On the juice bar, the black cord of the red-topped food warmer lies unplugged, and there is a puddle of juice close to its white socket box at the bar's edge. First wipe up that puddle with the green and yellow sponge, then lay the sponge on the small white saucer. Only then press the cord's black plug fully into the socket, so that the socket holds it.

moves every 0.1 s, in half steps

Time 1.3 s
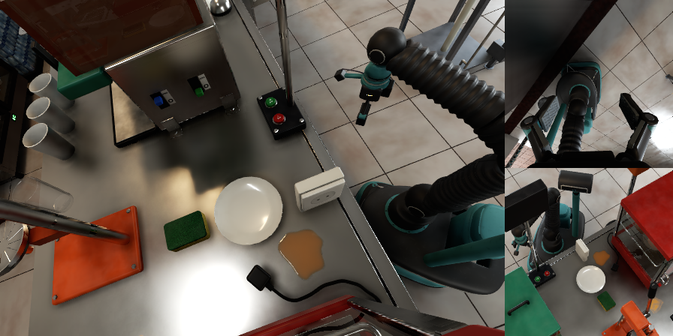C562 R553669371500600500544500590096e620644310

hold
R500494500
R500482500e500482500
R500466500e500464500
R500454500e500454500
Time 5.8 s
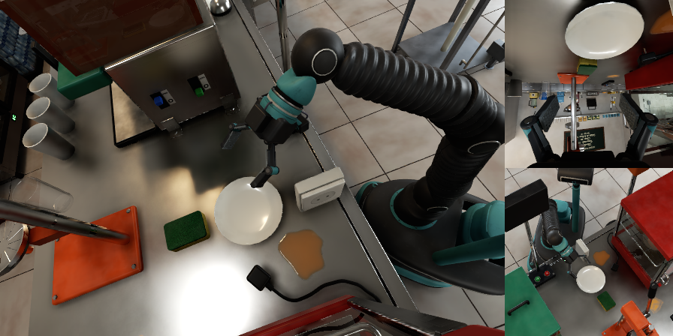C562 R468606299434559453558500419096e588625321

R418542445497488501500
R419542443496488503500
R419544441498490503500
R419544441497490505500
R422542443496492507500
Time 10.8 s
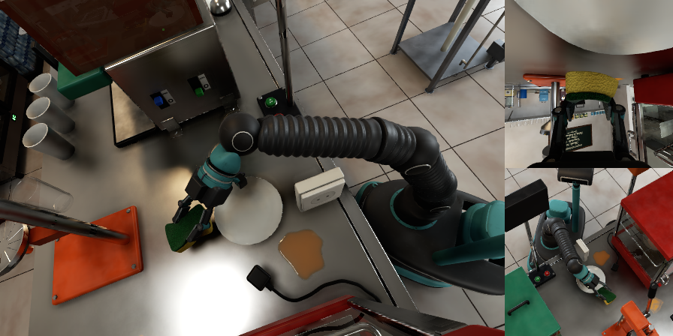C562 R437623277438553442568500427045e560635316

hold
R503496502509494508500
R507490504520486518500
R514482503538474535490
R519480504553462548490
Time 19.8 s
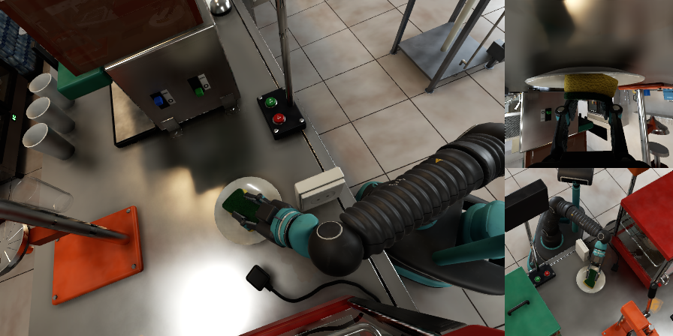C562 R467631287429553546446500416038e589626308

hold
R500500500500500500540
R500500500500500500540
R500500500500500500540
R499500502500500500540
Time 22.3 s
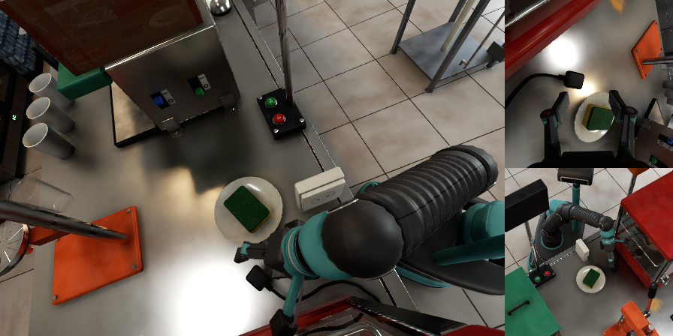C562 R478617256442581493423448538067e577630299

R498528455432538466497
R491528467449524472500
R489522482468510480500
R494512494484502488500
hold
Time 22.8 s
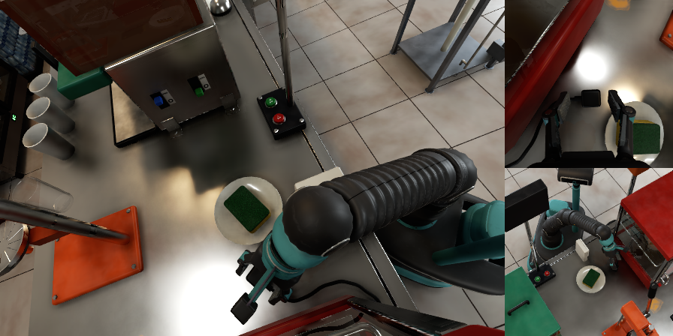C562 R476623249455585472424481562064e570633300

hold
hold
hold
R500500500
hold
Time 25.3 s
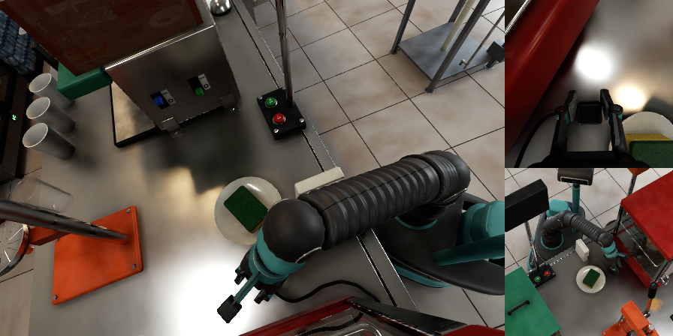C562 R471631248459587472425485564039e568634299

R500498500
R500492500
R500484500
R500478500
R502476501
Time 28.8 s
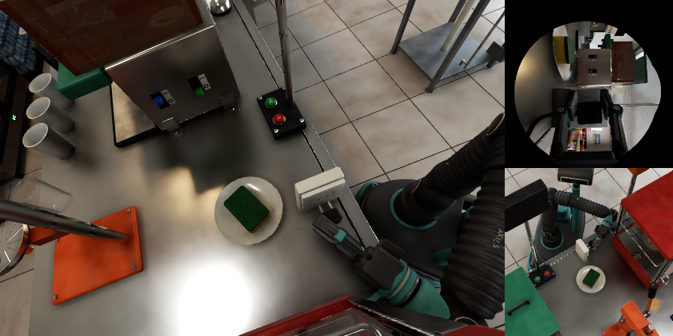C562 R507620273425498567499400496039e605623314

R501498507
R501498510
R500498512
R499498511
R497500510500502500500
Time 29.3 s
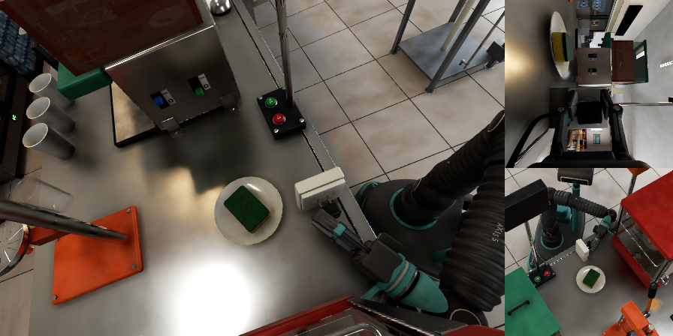C562 R507619276426498567499400496039e606623315

R497500510
R497500510500500500500
R496498511
R500498500500500500500
hold
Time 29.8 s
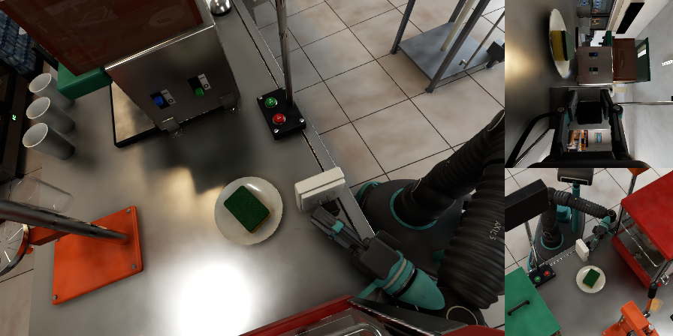C562 R507620276426499567499400497039e606623315

hold
hold
hold
hold
R499500502
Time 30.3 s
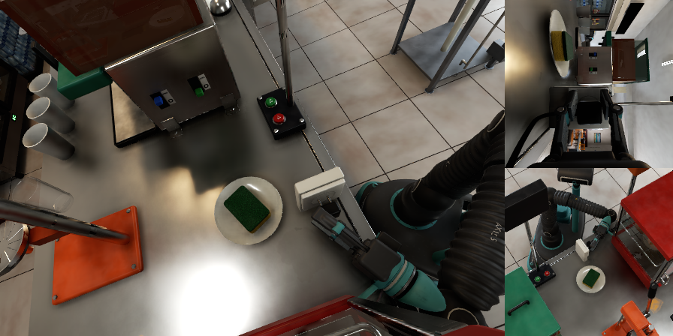C562 R507620276426499567499400496039e606623315

hold
R498502503
R497502505
R497502505
R498502503500498500500
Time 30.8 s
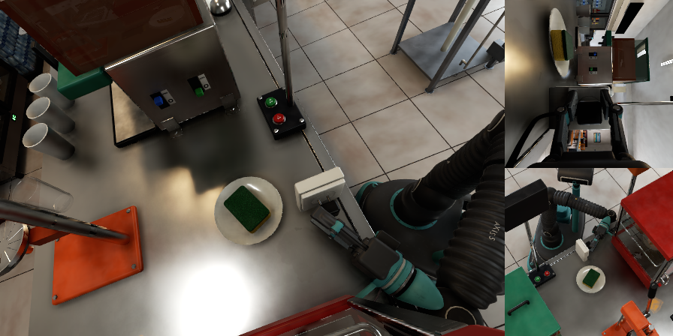C562 R506620277426498568499400496039e606623315

R496500507
R495500509
hold
hold
R496500511501496498500
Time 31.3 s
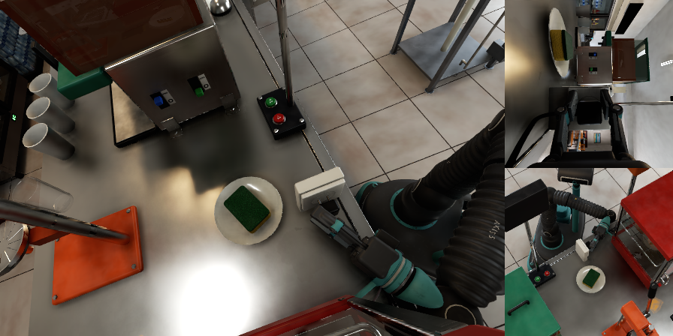C562 R506620277426498567499400496039e607623316

R496500519501492498500
R494498527
R491498529
R490498531
R488498537
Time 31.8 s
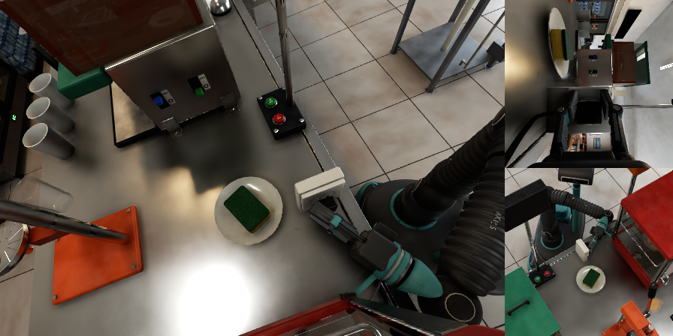C562 R506620279423498564499400496039e609623319

R488498537
hold
R492498527
R495498518
R496498516
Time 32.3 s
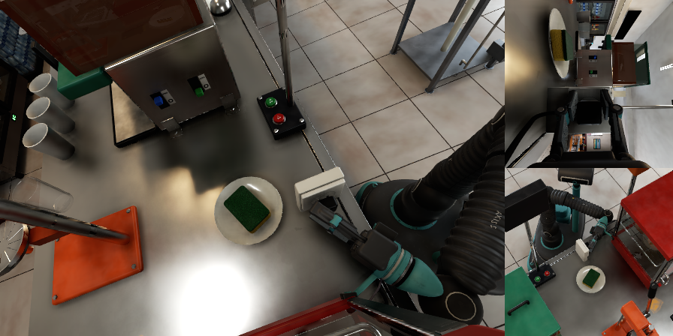C562 R506620279423498564499400496039e609623319

R496498516
R496498516
R496498516
hold
R493498528501498498500
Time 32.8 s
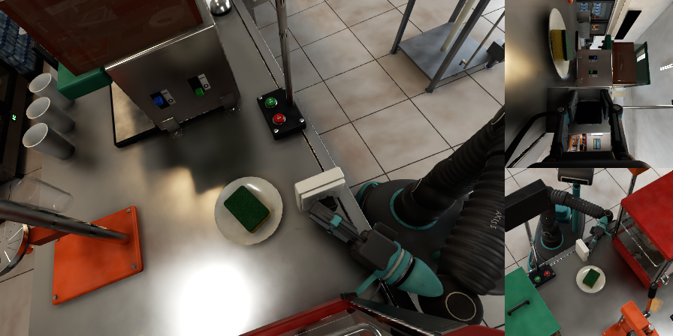C562 R506620279423498564499400496039e609623319

R490498538501496498500
R488498542500496500500
R487498543
R487498543500502500500
R488498542
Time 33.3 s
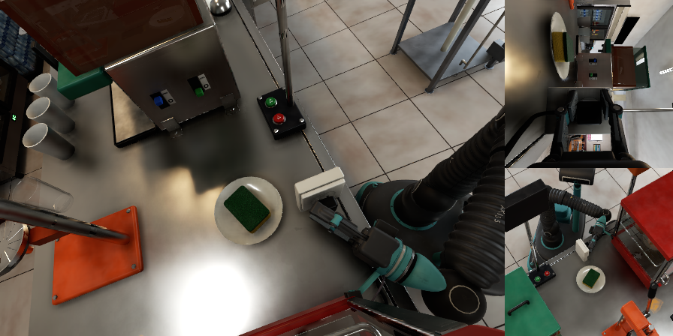C562 R506620279420498560499400495039e612623322

R492498530
R497498517500502500500
R499498513
hold
hold
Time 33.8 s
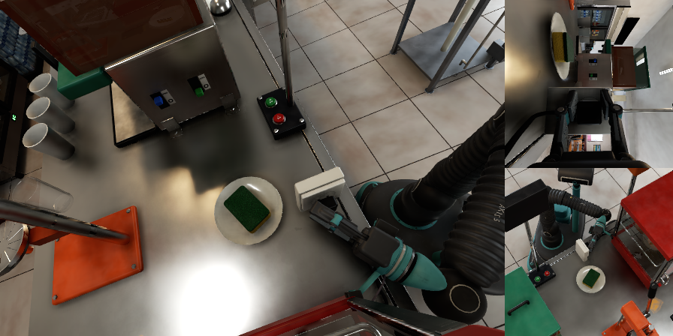C562 R506620279420498560498400495039e611623322

R498498512
hold
R499498511
R500498509
R500498504
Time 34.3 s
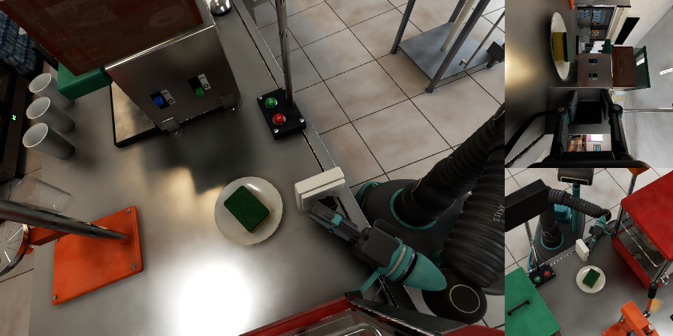C562 R506620279420498560498400495039e611623322

R499498502500502500518
hold
hold
hold
hold
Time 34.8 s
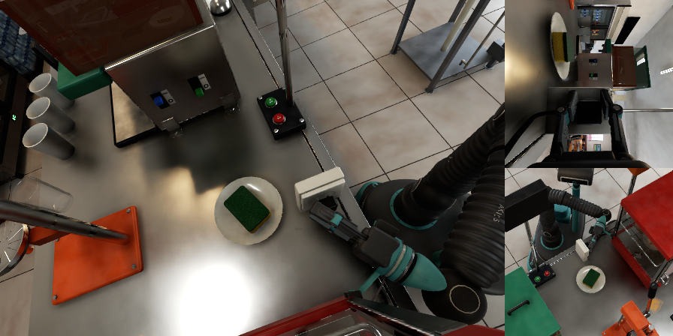C562 R506620279420499560498400496039e611623321

hold
hold
hold
hold
hold
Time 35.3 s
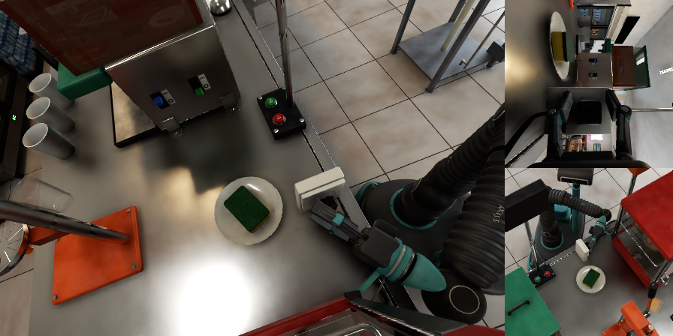C562 R506620279420498560498400495057e610623321

R502500501
R506500497
R515500490
R528502479
R535502474500500500494
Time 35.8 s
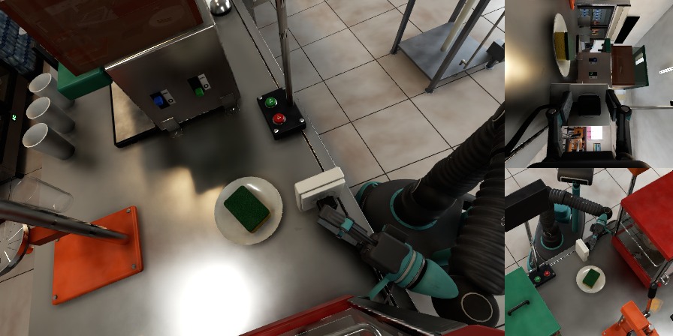C562 R510620276420498560498400495057e610623321

R534500473
R525500480
R513500489
hold
R500500500
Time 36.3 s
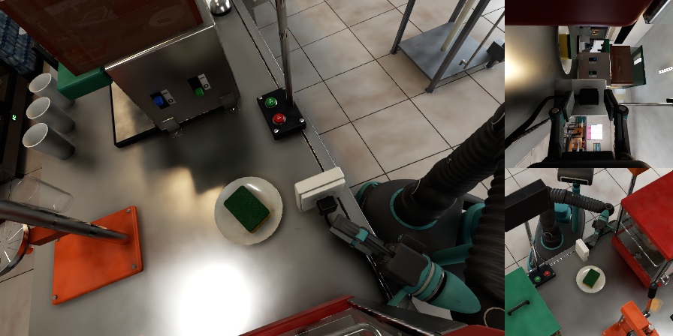C562 R515620273420498560498400495051e610623321

R502500501500502500486
R500500500
R498500499500500500500
hold
R499498502500500500484
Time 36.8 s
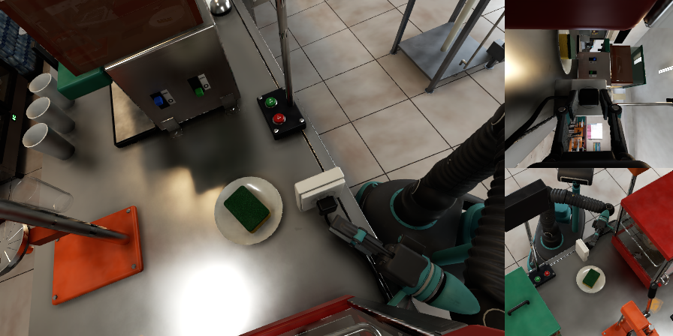C562 R514620272421498561498400495035e610623320

hold
R497500501500500500479
R497500501
R497500501
hold
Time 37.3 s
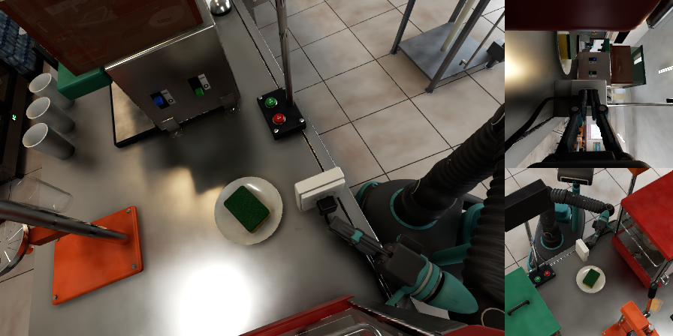C562 R514620273421498561498400495006e610623320

R497500501500500500494
hold
hold
hold
hold
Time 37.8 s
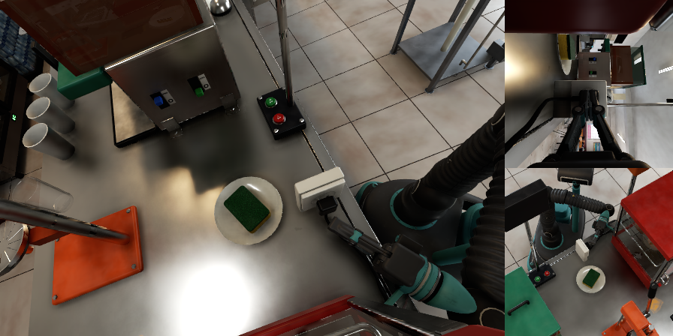C562 R514620273421498561498400495000e609623320

hold
R498498508
R495498513
R495500518
R495502518
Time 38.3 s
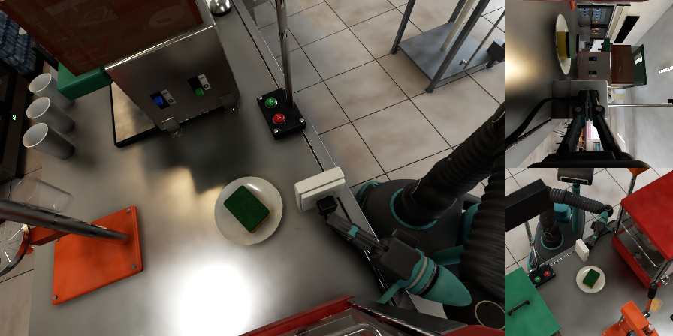C562 R513620275421498561498400495000e610623321

R493500524
R490498531
R487498536
R485498540
R485498540
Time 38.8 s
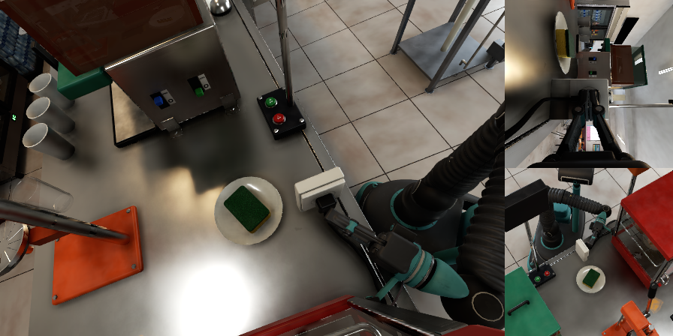C562 R512620277420498560499400495000e612623323

R488498530
R491498516
R496498503
R497498501
R497498501
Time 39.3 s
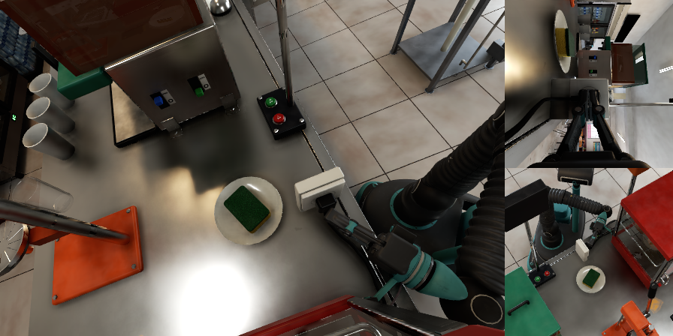C562 R512620277421498561498400495000e611623322

hold
hold
R502498497
R508498493499498502510
R519498487500498500509
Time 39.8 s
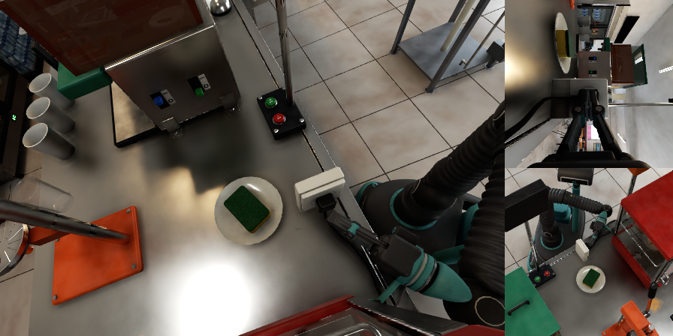C562 R513620276420498560499400496000e611623322

R525494484500496500532
R531490485500492500500
R534484492500488500540
R537480496500484500540
R539480496500484500540
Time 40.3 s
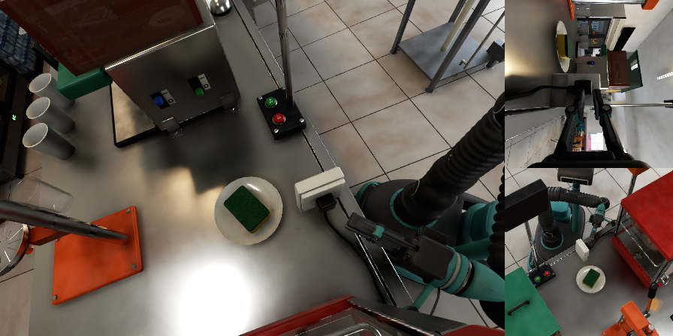C562 R522616273415498552499400495022e613623328

R538480498500484500540
R533480498500486500540
R525484500500490500540
R515492497500492500540
R507496499500496500529
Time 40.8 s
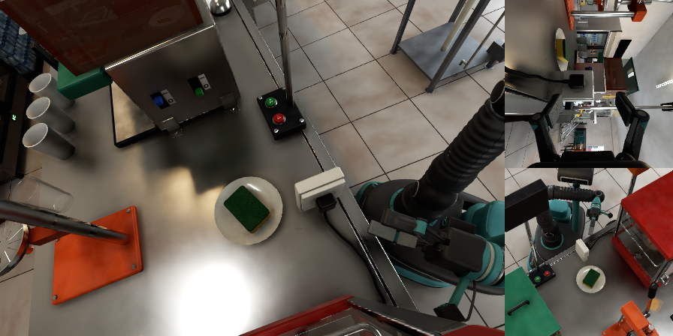C562 R529612272410498543499400495095e616625337

hold
hold
hold
hold
hold
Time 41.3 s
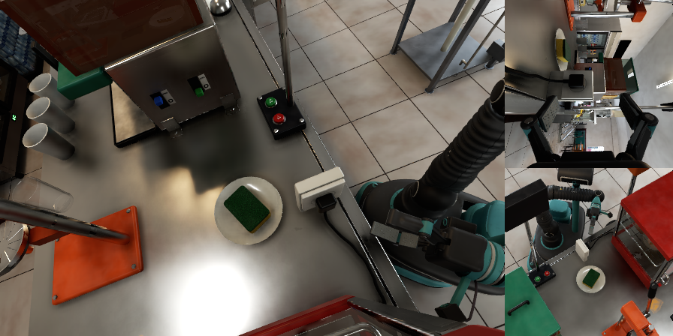C562 R529612272410498543499400495096e616625337

hold
hold
hold
hold
hold
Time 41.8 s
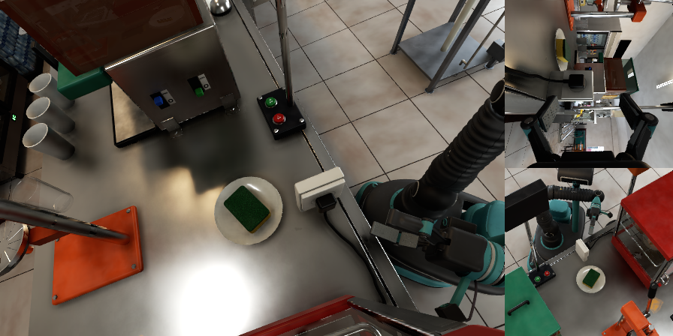C562 R529612272410498543499400495096e616625337

hold
hold
hold
hold
hold
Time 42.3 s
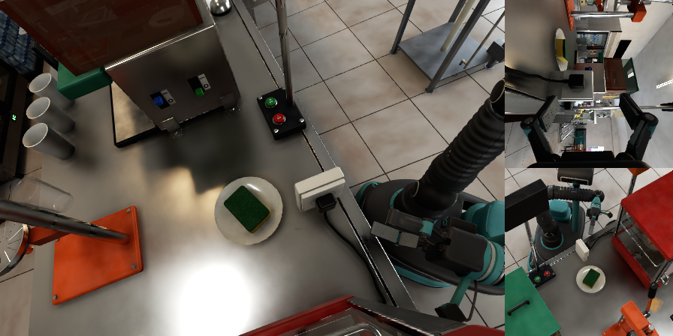C562 R529612272410498543499400495096e616625337

done
